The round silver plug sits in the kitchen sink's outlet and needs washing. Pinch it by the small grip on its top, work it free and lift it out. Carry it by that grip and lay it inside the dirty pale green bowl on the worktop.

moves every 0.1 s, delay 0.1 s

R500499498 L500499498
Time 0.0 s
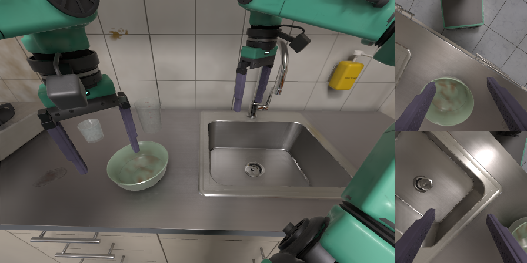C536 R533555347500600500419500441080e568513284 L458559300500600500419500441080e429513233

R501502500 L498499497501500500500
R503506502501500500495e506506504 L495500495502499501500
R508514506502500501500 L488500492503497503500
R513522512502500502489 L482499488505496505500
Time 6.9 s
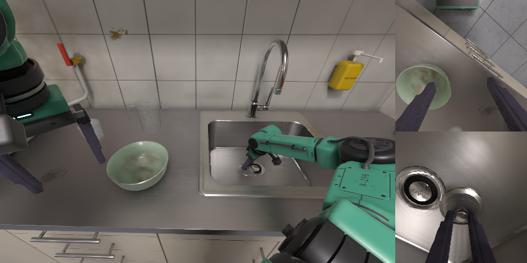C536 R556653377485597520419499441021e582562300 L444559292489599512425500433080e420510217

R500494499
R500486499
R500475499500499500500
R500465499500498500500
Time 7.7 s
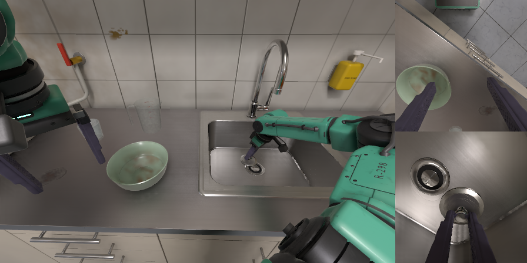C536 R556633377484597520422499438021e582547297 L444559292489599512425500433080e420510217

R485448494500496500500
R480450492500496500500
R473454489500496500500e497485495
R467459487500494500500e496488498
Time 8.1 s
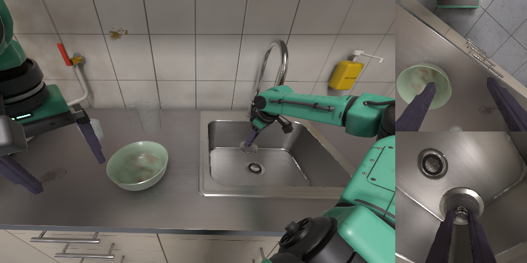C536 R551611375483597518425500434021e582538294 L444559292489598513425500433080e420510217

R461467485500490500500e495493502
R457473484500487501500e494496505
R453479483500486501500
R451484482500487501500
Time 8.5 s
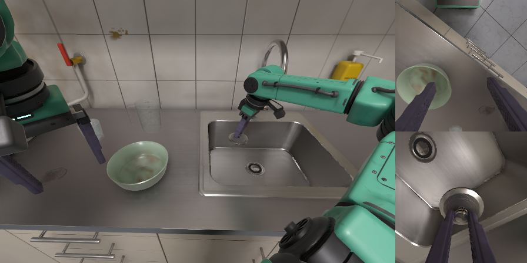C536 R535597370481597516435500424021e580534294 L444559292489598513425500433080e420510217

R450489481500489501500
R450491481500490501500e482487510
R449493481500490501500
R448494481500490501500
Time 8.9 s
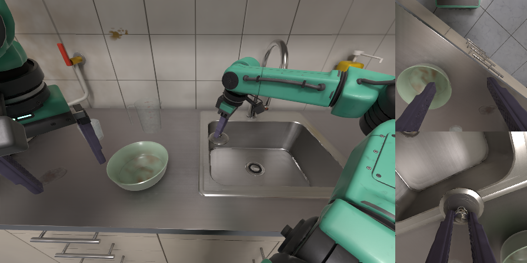C536 R514592362479597513448500414021e575531297 L445559292488598513425500433080e420510217

R449494481500491501500
R449493482500491501500
R449493482500490501500
R449494481500490501500
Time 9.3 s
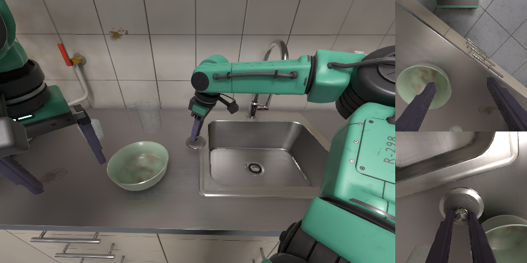C536 R493589355478597509461500408021e563524302 L445559292488598513425500433080e421510217

R450495482500488502500e471502514
R451496482500486501500e473512518
R452499483500489501500e471514518
R452502484500494501500e467510514
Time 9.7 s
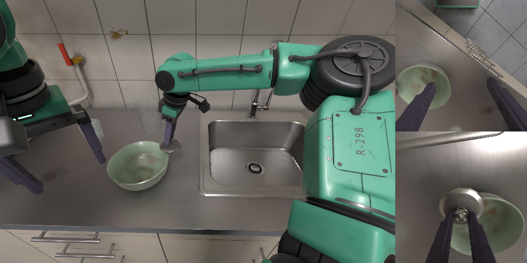C536 R472587347477597505478500402021e550523307 L445559292489598513425500433080e421510217

R456505485501497502500e468507509
R463507487501497502500e472508507
R474506490e480508506
R485504494500499501500
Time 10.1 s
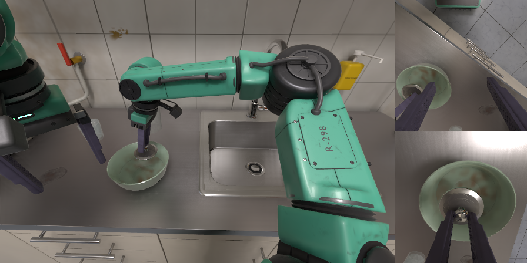C536 R453589341476597503485500401021e538526311 L445558292489598513425500433080e421510217

R494502497
hold
hold
hold
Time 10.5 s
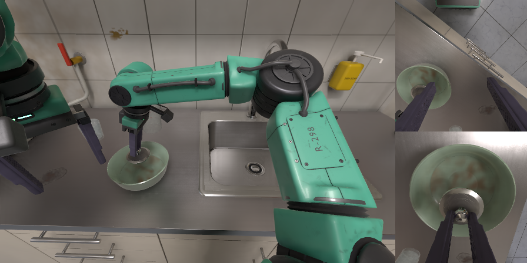C536 R449591339475597503486500401021e534528312 L445559292489598513425500433080e421510217

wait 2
R500499500
hold
R501500499
hold
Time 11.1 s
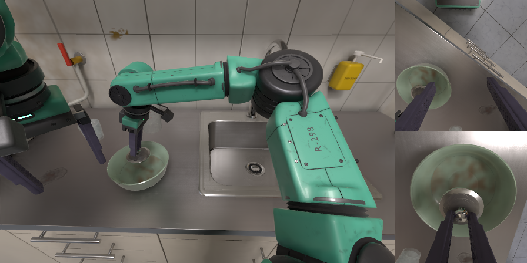C536 R449591340475597503486500401021e534528312 L445559292489599513425500433080e421510217

hold
hold
R500503499
R500509499
R501519498
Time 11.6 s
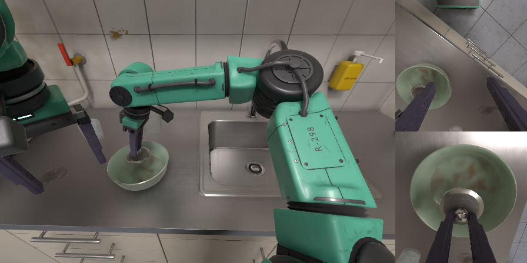C536 R449592340475597503486500401021e534528312 L445559292489598513425500433080e421510217

R501528498
R501533498
R500533498
R500527498
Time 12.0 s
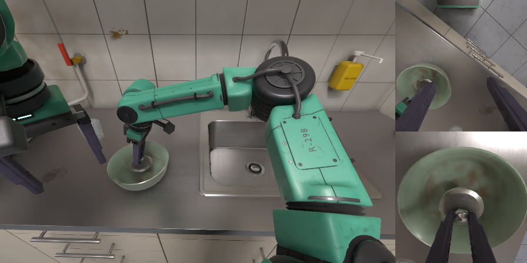C536 R449603340475597503486500401021e534531314 L445559292489598513425500433080e421510217

R501519498
R501512499
R501507499
R500505499
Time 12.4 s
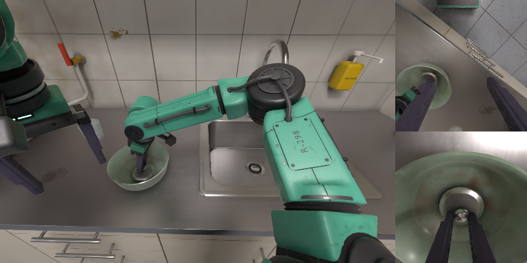C536 R449612339475597503486500401021e533534315 L445559292489599513425500433080e421510217

R500505498
hold
R501500499
R501500499
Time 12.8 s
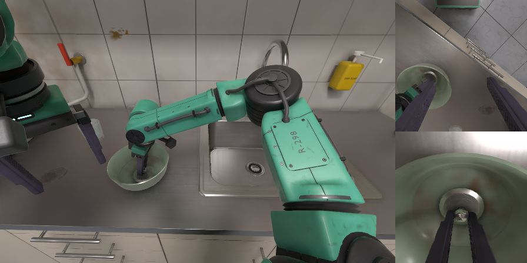C536 R449614339475597503486500401021e532534315 L445559292489598513425500433080e421510217

hold
R501500499500500500515
hold
R500498499
R501492499
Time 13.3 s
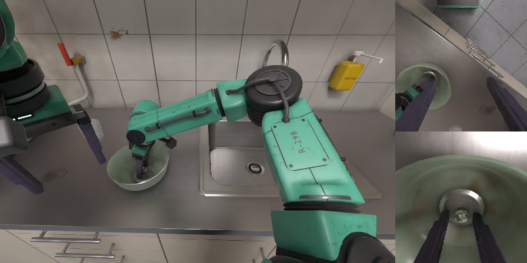C536 R449615339475597503486500401036e532534315 L445559292489599513425500433080e421510217

R502485499501500500503
R504475498
R506464498500500500505
R510455498
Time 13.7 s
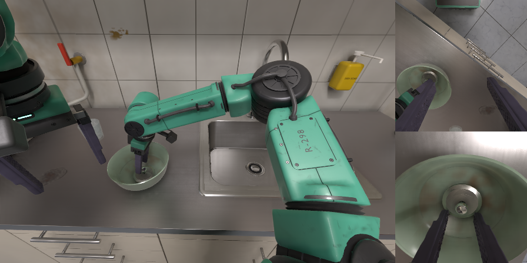C536 R450607339475597504486500401044e534532314 L445559292489599513425500433080e421510217

R513450497500500500508
R516454496
R518462497500499499503
R515474497
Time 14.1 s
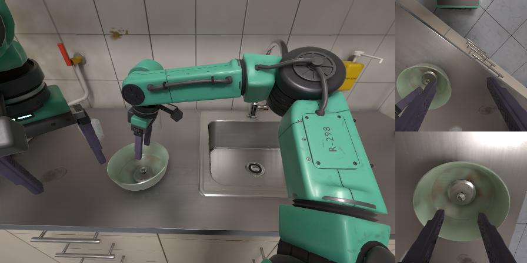C536 R456588338474597504486500401055e541527311 L445559292489599513425500433080e421510217

R509485498
R504493499
hold
hold
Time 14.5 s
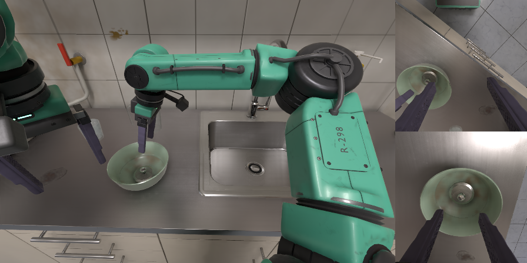C536 R459582338475597503487500401055e544525310 L445559292489599513425500433080e421510217

hold
hold
hold
hold
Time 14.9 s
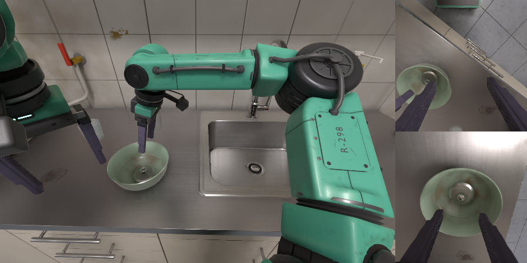C536 R459582338475597503487500401055e544525310 L445559292489598513425500433080e421510217

hold
hold
hold
hold
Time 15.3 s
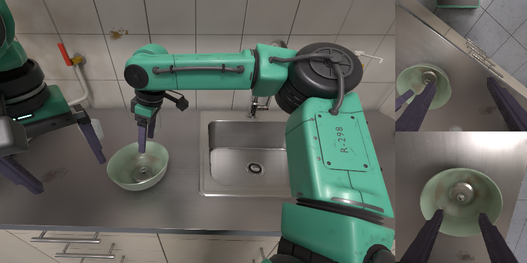C536 R459582338475597503487500401055e544525310 L445559292489598513425500433080e421510217

done
